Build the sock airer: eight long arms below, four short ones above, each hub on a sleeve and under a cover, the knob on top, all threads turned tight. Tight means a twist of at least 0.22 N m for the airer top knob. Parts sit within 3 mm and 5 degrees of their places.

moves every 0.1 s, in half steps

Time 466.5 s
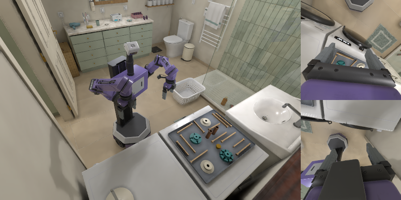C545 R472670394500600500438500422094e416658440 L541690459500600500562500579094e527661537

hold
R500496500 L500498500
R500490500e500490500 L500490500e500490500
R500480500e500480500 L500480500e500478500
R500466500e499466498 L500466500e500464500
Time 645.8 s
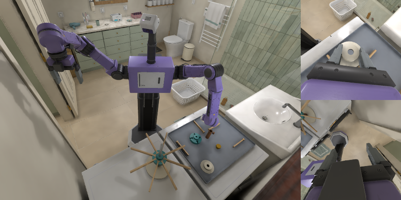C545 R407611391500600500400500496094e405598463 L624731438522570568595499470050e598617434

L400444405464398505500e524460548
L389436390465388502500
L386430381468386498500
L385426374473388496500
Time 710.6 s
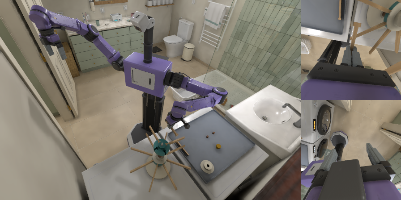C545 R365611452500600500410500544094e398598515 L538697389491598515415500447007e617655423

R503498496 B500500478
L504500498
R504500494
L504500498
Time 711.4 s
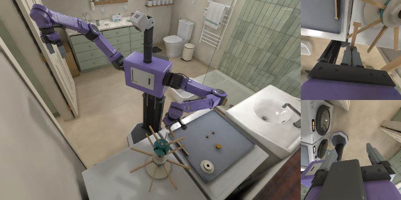C545 R364611455500600500411500547094e399598519 L536697388491598515414500449007e614655419

L484482495503488501500
L465464489504474503500
L446446482504460504500
L424426469505440506500
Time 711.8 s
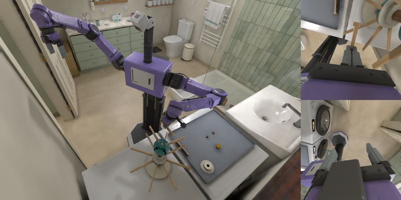C545 R365611455500600500411500547094e399598519 L530691386488598515423500437007e611652416

L407410453505422506500
L395404434504408504500
L391404416502400504500
L396414396499396498500
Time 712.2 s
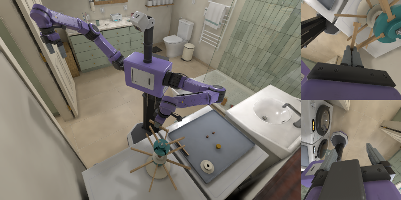C545 R364611455500600500411500547094e399598519 L514677376480598510461501408007e602638408

L404426381497394495500e392406454
L419446366495398487500e377416457
L433468359497406481500e365430459
L452494361500418478500e362448462
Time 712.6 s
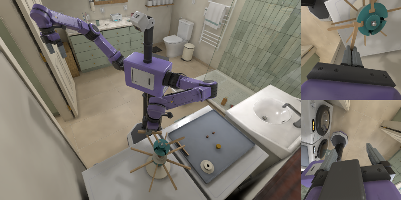C545 R364611455500600500411500547094e399598519 L502668356486599500513502401007e583624401

L468516370502432477500e367472464
L485538391503448479500e387496467
R502500499 L495552415503462480500e410512472
L501554444e442520478
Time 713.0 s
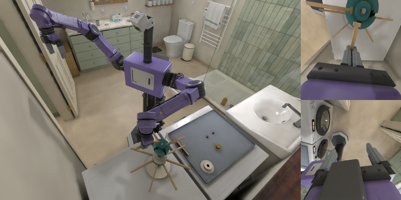C545 R364611455500600500411500547094e399598519 L498674339497600500540501408007e564622396

L503548467500488491500
L504534485500494496500
L504518494
hold
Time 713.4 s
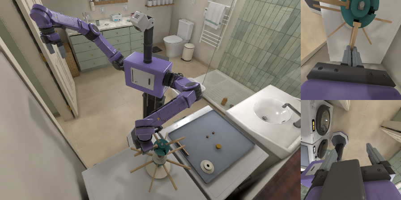C545 R365611455500600500411500547094e399598519 L499679336500600500544500410007e560624394

hold
hold
L504506503500502500500
L507512505
L510518506500504500500
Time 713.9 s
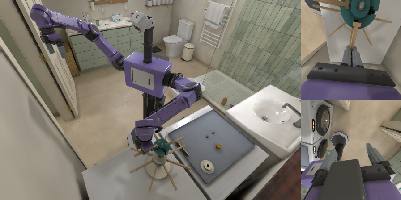C545 R364611455500600500411500547094e399598519 L499680337500600500543500410007e561624394

L509520504
L504520503
L501518502
L500516500
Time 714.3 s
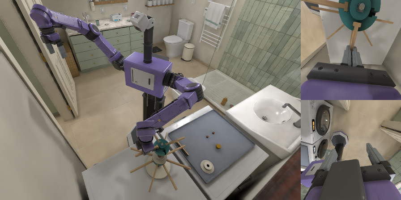C545 R365611455500600500411500547094e399598519 L500683337500600500542500409007e562625394

L500514500
hold
L501508502
hold
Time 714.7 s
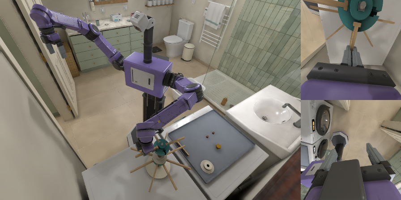C545 R364611455500600500411500547094e399598519 L500684337500600500542500409007e562625393

hold
hold
L500500500
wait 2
L500504500
L502508499500498500500
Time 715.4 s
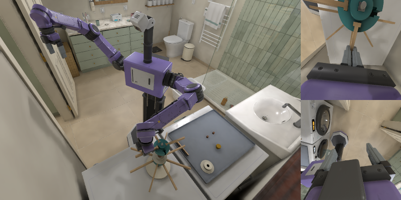C545 R364611455500600500411500547094e399598519 L500685337500600500542500409007e562626393

L502512499
L502514499
L502516499500498500500
L502514499
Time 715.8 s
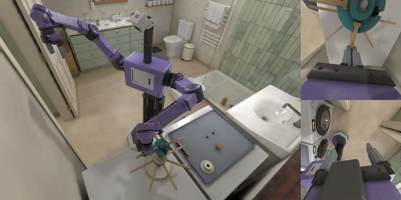C545 R364611455500600500411500547094e399598519 L500687337500600500543500410007e563626393

hold
L500504500
L500502500
hold
hold
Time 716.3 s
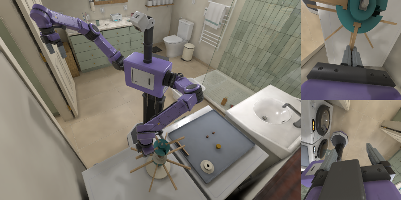C545 R364611455500600500411500547094e399598519 L500688337500600500543500410007e562626393

L500502500500500500515
hold
hold
hold
L500492500
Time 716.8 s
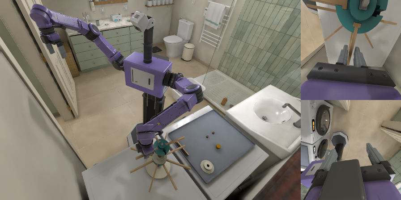C545 R364611455500600500411500547094e399598519 L500689337500600500543500410022e562627393

L500480500
L502464499
L502452499501498502500
L512448492501496502494e503490505
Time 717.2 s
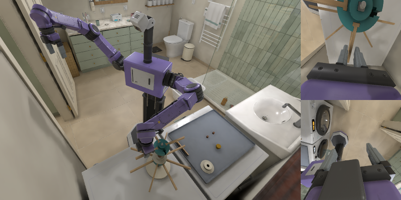C545 R364611455500600500411500547094e399598519 L500684337500600500543500410022e562625394

L528452479501490502500e508496503
L554464461502482504500
L586480443504470507500
L612496430505460509500
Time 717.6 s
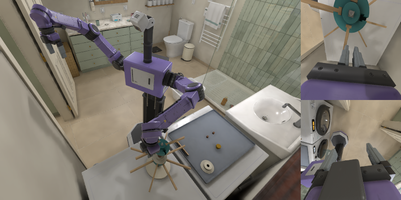C545 R364611455500600500411500547094e399598519 L507678332498600501551502414016e564625394

L632512424505454511500
L644526425505448511500e546536497
L649536431506444512500
L650548442506440512500
